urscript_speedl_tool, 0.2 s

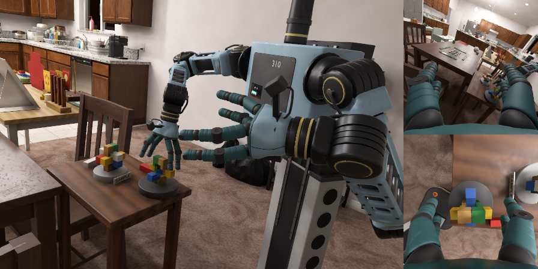R -99 386 907, -14 98 -17, -80 -1 60, 112, tips 18 -66 131, 19 66 131, -19 66 131, -19 -66 131. L 25 126 471, -88 7 47, 42 -36 84, 112, tips 19 66 131, 19 -66 131, -19 -66 131, -19 66 131. Base. Camera 1251, 3 30 95, 99 -11 0

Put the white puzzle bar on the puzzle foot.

speedl(in_tool([0.000, 0.000, 0.000, 0.00, 0.00, 0.00]), a=5) # right
rq_move(0) # right
set_thumb([0.000, 0.000, 0.000]) # right
set_index([0.000, 0.000, 0.000]) # right
set_middle([0.000, 0.000, 0.000]) # right
set_ring([0.000, 0.000, 0.000]) # right
speedl(in_tool([0.000, 0.000, 0.000, 0.00, 0.00, 0.00]), a=5) # left
rq_move(0) # left
set_thumb([0.000, 0.000, 0.000]) # left
set_index([0.000, 0.000, 0.000]) # left
set_middle([0.000, 0.000, 0.000]) # left
set_ring([0.000, 0.000, 0.000]) # left
set_base([0.000, 0.000, 0.00])
